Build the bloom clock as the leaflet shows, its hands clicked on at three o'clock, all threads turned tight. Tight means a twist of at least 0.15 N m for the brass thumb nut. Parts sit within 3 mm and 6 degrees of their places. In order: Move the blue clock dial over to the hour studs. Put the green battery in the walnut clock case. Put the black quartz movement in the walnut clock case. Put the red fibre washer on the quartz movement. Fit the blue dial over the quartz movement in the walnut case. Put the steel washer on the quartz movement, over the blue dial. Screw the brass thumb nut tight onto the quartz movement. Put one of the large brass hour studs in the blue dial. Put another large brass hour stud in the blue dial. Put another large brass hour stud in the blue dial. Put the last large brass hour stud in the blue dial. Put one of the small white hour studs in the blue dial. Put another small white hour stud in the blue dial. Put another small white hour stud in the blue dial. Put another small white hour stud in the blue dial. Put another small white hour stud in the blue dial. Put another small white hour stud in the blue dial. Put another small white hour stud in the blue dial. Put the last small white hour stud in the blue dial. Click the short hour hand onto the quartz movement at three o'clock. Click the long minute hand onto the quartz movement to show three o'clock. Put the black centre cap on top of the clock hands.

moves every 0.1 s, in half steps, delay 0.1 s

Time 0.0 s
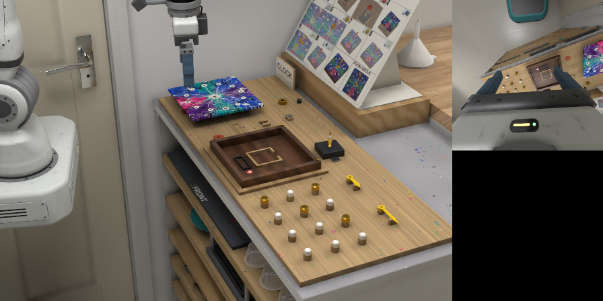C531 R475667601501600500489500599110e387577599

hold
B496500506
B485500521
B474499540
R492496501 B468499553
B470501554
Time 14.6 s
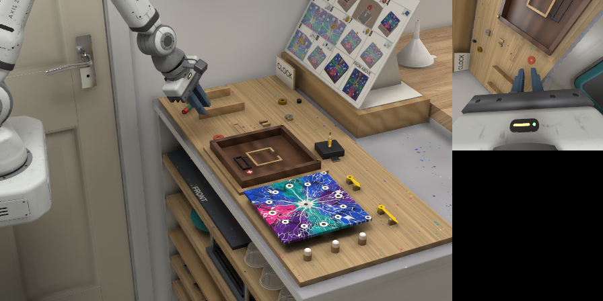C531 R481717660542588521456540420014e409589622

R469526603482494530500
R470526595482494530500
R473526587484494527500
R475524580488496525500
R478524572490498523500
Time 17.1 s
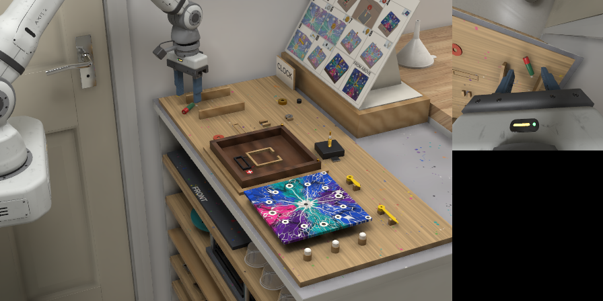C531 R469730700500600500435500576057e419610651

R500502500500604500500
R500502500500604500500
R500504502500600500500
R498512502500580500500
R498518502500554500500
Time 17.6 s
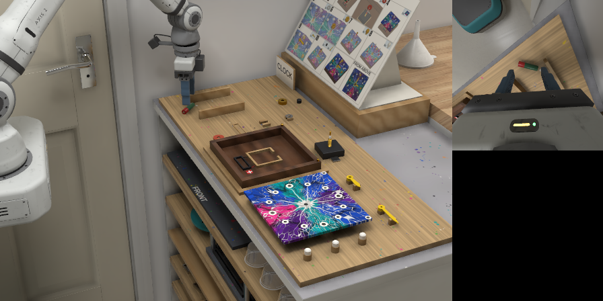C531 R469731700500600500522500597057e419610651

R498514502500528500500
hold
hold
hold
hold
R500514500500502498500
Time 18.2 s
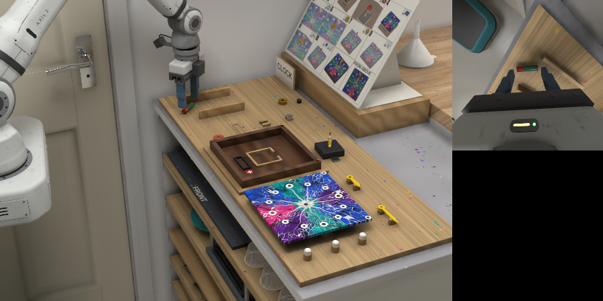C531 R468734701500600500546500589057e420612652

R498526500
R498524500500502500500
hold
hold
hold
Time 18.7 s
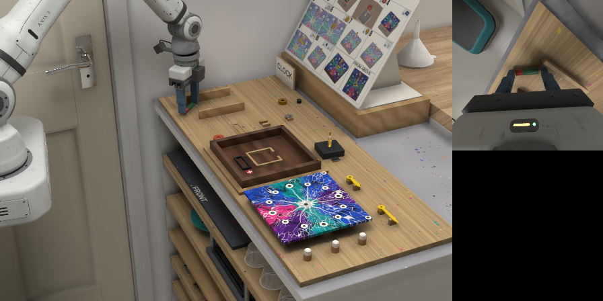C531 R468738701500600500547500588057e421614653

R500500500500500500460
R500500500500500500460
R498500500500500500460
R498498500500500500460
R500500500500500500490
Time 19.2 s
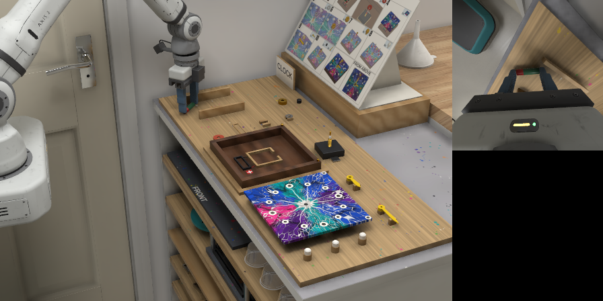C531 R468738701500600500547500588049e421614653

R500500500500500500490
R500496500500500500490
R502476496500500500490
R505454490500498500490
R519444460500490500500
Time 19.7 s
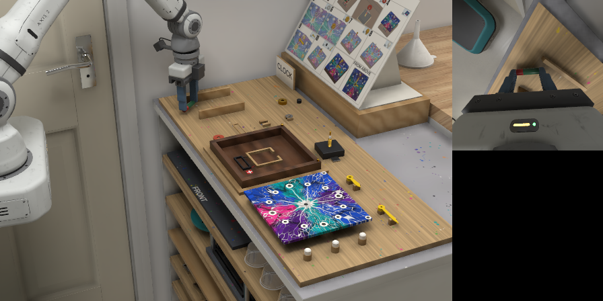C531 R469734700500600500547500588048e420613653

R534450429500478500500
R550470401500466500500
R554488387498460500500
R558500381498456500500
R558500381500452500500
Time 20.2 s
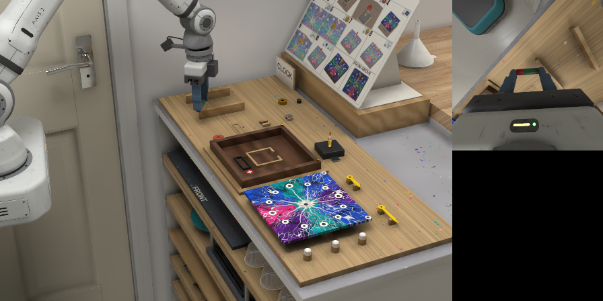C531 R479726678500600500523500597048e422605640

R560500380500450500500
R558500381500450500500
R558502381500452500500
R558504383500456500500
R555514391498462500500
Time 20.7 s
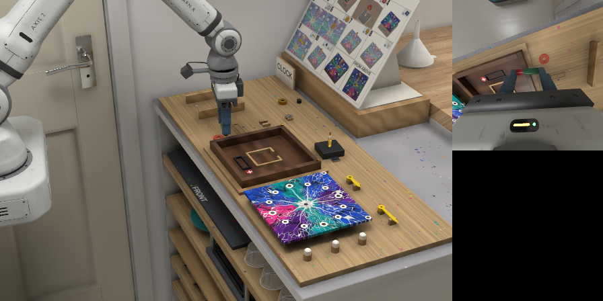C531 R495727647500600501481499598048e430604624

R546524406498470500500
R534532431498480500500
R522530456500488498500
R510520479
hold
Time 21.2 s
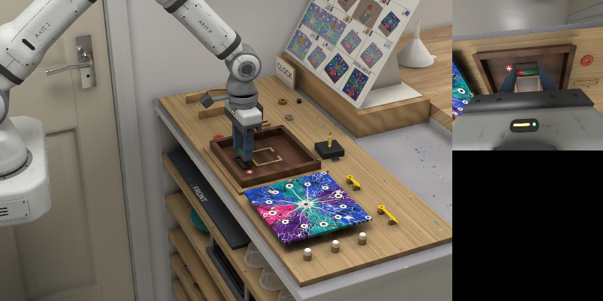C531 R504733628500600500461500592048e438609614

hold
hold
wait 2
R498500500
R498504496
R498506496
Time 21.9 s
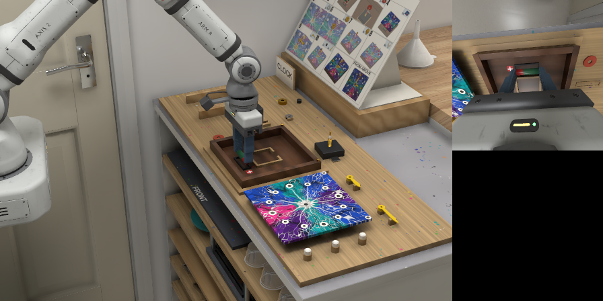C531 R504734628500600500461500592048e439610614

R498510496
R498512500
R500512500
R500508500
hold
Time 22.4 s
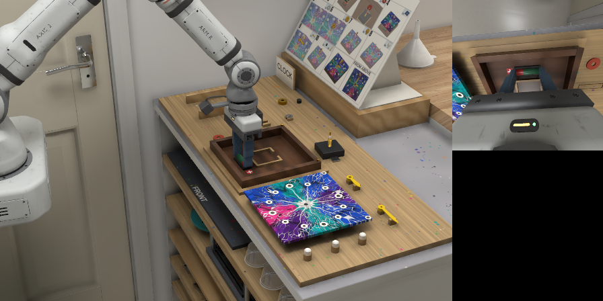C531 R504736627500600500461500592048e440611614

hold
R500500500
hold
hold
hold
R500500500500500500522
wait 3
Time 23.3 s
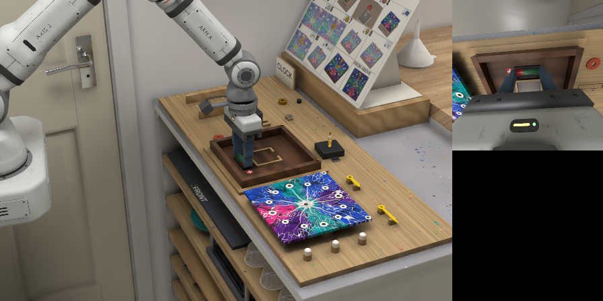C531 R504736627500600500461500592053e440611614

hold
hold
R506496501
R525490506502500498500
R547482512502502496500
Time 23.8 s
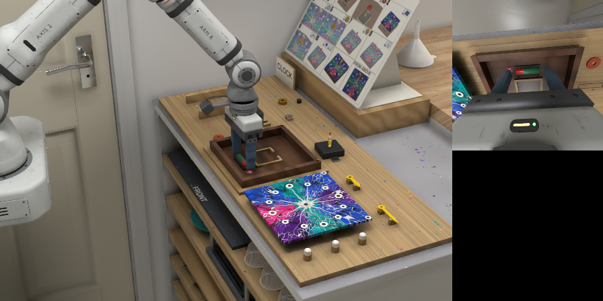C531 R505736627500600500461500592070e440611614

R570474518503504492500
R590472524505506488500
R607478529507506483500
R619486530506506481500
R623492531506506481500
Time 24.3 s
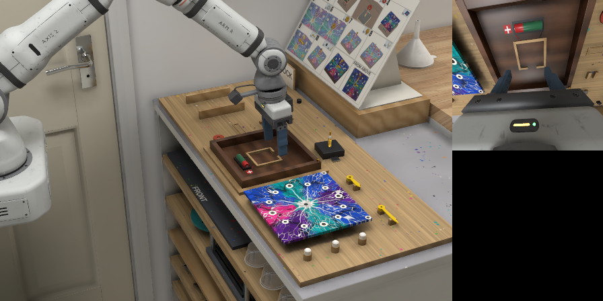C531 R527730633510599504465500594070e445617615

R617498532506506481500
R605504529505506484500
R586510523505504488500
R564516517503504492500
R539518509
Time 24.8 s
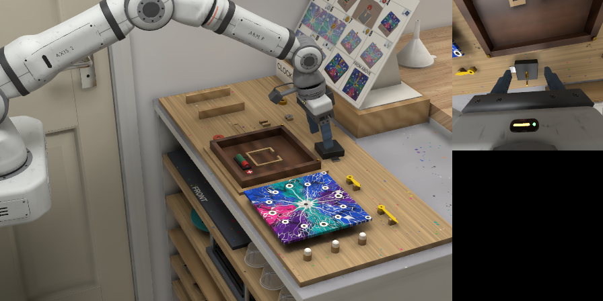C531 R553730640523597508469500595070e455635618

R516512505
R504504502500500498500
hold
hold
hold
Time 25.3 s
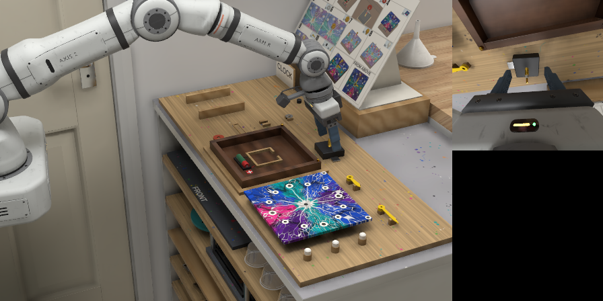C531 R556732641524597507470500595070e458641618

R500514498
R498528496500502500500
R498526496
R500510498500502500500
hold
